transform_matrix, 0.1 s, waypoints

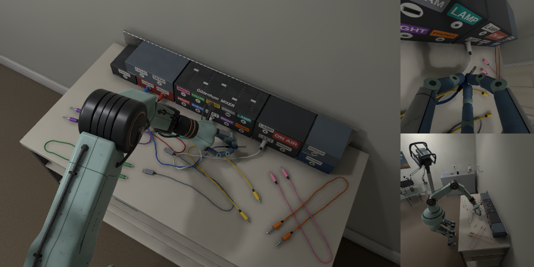R 598 -88 72, 39 -72 -58, -62 -67 41, 10, tips 0 -14 147, 8 5 145, -13 8 147. Base. Camera 70 -257 1046, 45 24 -86, 50 -87 2
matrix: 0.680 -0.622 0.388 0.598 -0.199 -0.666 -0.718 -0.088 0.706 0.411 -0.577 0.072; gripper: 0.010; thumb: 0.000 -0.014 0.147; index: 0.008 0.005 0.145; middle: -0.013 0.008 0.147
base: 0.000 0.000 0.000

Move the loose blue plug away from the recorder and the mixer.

matrix: 0.638 -0.724 0.265 0.563 -0.309 -0.555 -0.773 -0.088 0.706 0.411 -0.577 0.075; gripper: 0.000; thumb: 0.000 -0.010 0.145; index: 0.005 0.003 0.143; middle: -0.007 0.001 0.143
